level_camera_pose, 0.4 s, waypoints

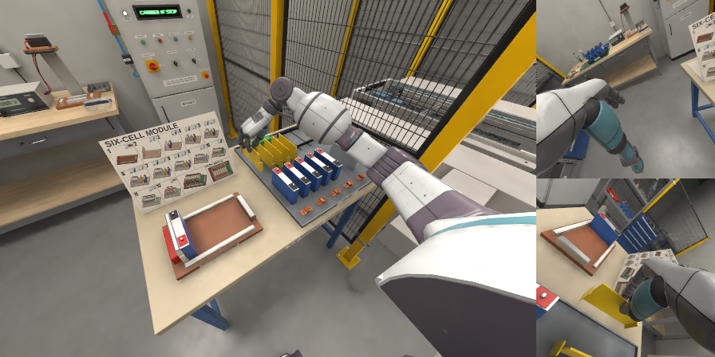R -75 455 628, -21 96 18, -84 -8 -54, 0, tips 21 48 153, 29 66 155, 6 68 154. L -626 287 -7, 0 100 1, 74 0 -67, 119, tips 21 13 152, 30 -130 154, 6 -130 154. Base. Head -28 46. Camera 617, 0 72 70, 100 0 0
R481614407479596518416492446000t500500500i500500500m500500500 L343572248500600501574500433119t500500500i500500500m500500500 B500500500 E500500

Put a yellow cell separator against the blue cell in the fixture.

R472607387477596515417488445000t501512497i500492497m500497498
